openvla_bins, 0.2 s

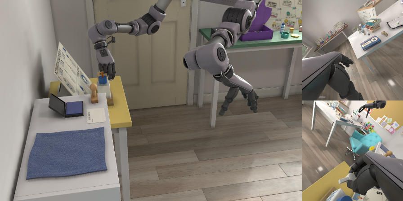R -205 -123 1750, 1 87 48, 44 43 -79, 16, tips 13 32 124, 22 65 125, 5 62 125, -12 42 56, -28 39 52. L 290 32 1174, 0 89 46, -97 12 -23, 96, tips 15 12 123, 26 -105 124, 5 -106 125, -16 -106 122, -40 -102 103. Base. Camera 1649, -1 -88 -48

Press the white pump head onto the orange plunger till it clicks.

115 104 127 129 151 141 5 128 128 128 128 128 128 128 128 128 128 128 128 128 129 127 128 128 128 128 128 128 255 128 128 128 128 128 128 128 128 128 128 128 128 128 128 128 128 128 128
